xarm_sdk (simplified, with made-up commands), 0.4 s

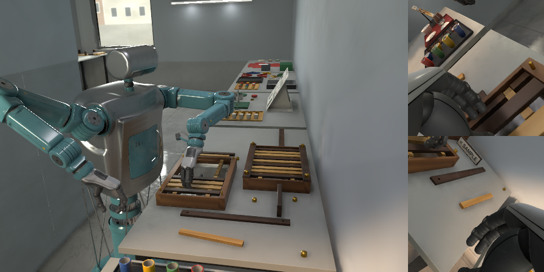R 314 -402 128, 0 0 -100, 90 45 0, 30, tips 14 24 124, 24 70 125, 6 70 125. L 403 -73 82, -3 3 -100, -24 97 3, 28, tips 14 -23 124, 23 -66 125, 6 -67 126. Base. Camera 1031 -1109 686, -45 83 -33, 89 46 -4
right.set_servo_cartesian([314.4, -401.7, 128.0, 179.9, 0.1, 116.5])
right.set_gripper_position(269)
right.move_thumb(14.5, 24.4, 123.7)
right.move_index(24.1, 69.9, 125.3)
right.move_middle(6.0, 69.7, 125.0)
left.set_servo_cartesian([403.4, -72.7, 82.3, 178.2, -1.2, -165.8])
left.set_gripper_position(249)
left.move_thumb(14.3, -23.5, 124.5)
left.move_index(23.3, -65.8, 125.3)
left.move_middle(6.0, -67.3, 125.6)
base.move(0.0, 0.0, 0.0)

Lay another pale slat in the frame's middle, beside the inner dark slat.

right.set_servo_cartesian([375.4, -370.1, 111.0, 179.5, -0.1, 133.8])
right.set_gripper_position(270)
right.move_thumb(14.7, 24.3, 123.7)
right.move_index(24.1, 70.0, 125.2)
right.move_middle(6.0, 69.8, 125.0)
left.set_servo_cartesian([416.6, -10.9, 107.5, 178.6, -0.6, -152.5])
left.set_gripper_position(227)
left.move_thumb(15.3, -26.5, 124.5)
left.move_index(23.3, -66.8, 125.3)
left.move_middle(6.0, -66.8, 125.4)
base.move(-0.1, 0.2, 0.0)
